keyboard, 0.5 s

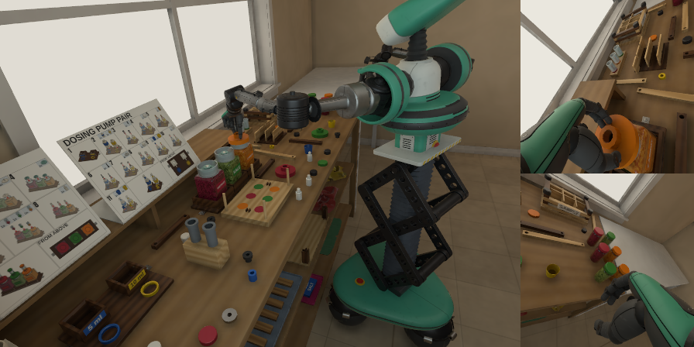R 526 462 1664, 1 100 0, -43 0 90, 32, tips 16 23 125, 23 70 126, 6 70 126, -10 40 66, -22 39 60. L -145 484 1245, 1 100 -2, 35 -2 -94, 46, tips 14 -16 124, 23 -77 125, 6 -77 125, -10 -40 62, -22 -40 56. Base. Camera 670, -5 48 87, 99 10 0

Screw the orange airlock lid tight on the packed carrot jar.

R> x1 L> q51 j1 ring 0 0 3 little 0 0 2
